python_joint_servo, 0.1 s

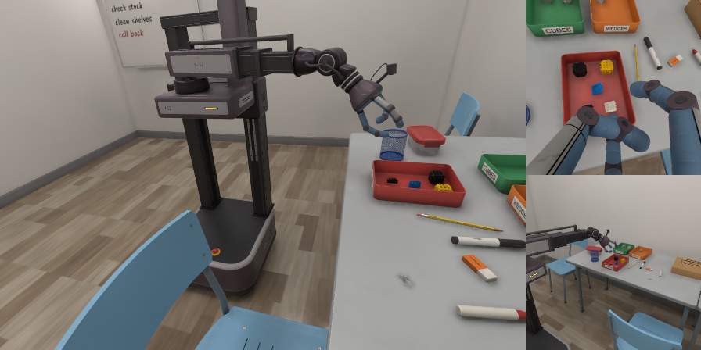R joints -73 63 100 0 -41 110, 281 754 201, 22 72 -66, 83 -49 -26, 44, tips 0 28 103, 26 15 147, -26 15 147. Torso joints 633. Camera 1057 650 455, -83 -31 -47, -31 95 -8
arm.servo_j([-1.274, 0.063, 0.100, -0.002, -0.720, 1.921])
arm.gripper.move(0.044)
arm.move_thumb(0.000, 0.028, 0.103)
arm.move_index(0.026, 0.015, 0.147)
arm.move_middle(-0.026, 0.015, 0.147)
torso.move(0.633)

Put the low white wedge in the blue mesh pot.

arm.servo_j([-1.274, 0.063, 0.100, -0.001, -0.718, 1.920])
arm.gripper.move(0.043)
torso.move(0.605)
